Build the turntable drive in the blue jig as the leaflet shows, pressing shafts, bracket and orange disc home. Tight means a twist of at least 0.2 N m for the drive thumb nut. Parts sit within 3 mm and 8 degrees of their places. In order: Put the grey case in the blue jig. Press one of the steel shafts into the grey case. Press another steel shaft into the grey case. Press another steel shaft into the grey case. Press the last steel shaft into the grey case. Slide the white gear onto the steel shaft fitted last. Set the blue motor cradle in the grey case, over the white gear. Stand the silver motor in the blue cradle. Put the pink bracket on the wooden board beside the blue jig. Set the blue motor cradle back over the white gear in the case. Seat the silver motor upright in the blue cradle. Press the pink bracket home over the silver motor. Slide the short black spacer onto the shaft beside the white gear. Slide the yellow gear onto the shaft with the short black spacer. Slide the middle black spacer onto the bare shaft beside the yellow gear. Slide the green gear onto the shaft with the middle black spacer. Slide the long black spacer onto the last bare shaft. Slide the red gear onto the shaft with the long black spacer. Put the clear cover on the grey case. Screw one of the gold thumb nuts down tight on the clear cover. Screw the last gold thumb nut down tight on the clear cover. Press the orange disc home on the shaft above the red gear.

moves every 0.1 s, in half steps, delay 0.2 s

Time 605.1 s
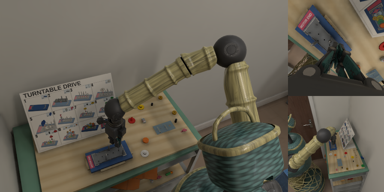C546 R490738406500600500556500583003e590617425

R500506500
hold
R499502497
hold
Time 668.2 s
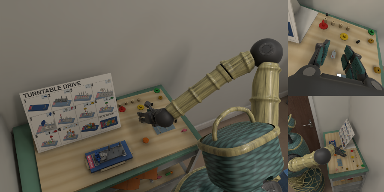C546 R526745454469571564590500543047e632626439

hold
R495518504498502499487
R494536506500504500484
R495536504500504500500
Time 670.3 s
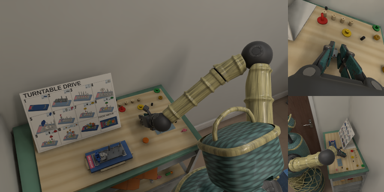C546 R525751454471571565591500541019e630635446

R500472500e527506501
R498450499
R498434499
R498428499
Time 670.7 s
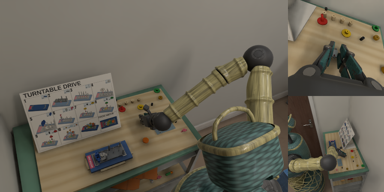C546 R525746454471571564591500541019e636636446

R499428502
R498428499499498497500
R496430495500498496500
R490436488500496491500e504460468
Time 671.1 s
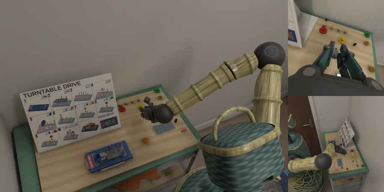C546 R525731454471571564591500542019e642627439

R479458480500492482500e476462473
R471478473500490475500e450462475
R469486470501488473500
R471486469499488472500
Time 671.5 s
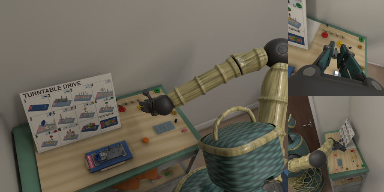C546 R522721451475574563589492546019e637618433

R473492470498488474500
R470498471498488474500
R471502469498486474500
R471500469497486476500e447492490
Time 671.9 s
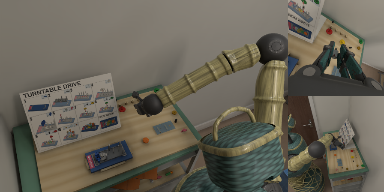C546 R515719444486579560580473554019e625612427

R473500470497488476500e447496492
R472500471495488475500
R472500471495486475500
R472500471495486475500
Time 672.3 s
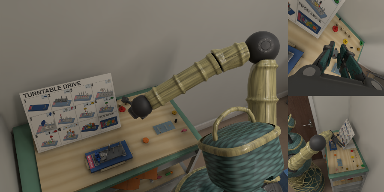C546 R509719437495582557568461562019e613611425

R473500470495486475500
R471500469494486477500e447506492
R471500469494486477500e448508495
R472500471494486477500e447508492
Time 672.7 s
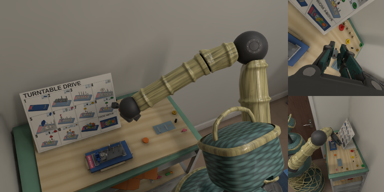C546 R504719432504584554554453569019e602610422

R472500471493486476500e447510492
R471500469493486476500e449512493
R471500469492486477500e449512493
R472500471492486477500e450514491
